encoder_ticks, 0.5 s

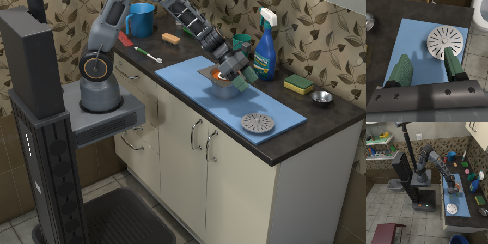R joints 31 18 118 91 -28 114, 446 -337 138, 27 -71 -65, -93 -37 1, 58. Torso joints 498. Base. Camera -567 -1389 965, 48 67 -56, 82 -58 0
2404,2258,3390,3085,1733,3350,58,498,0,0,2048

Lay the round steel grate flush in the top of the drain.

2489,2386,3274,3071,1692,3397,58,498,0,0,2048
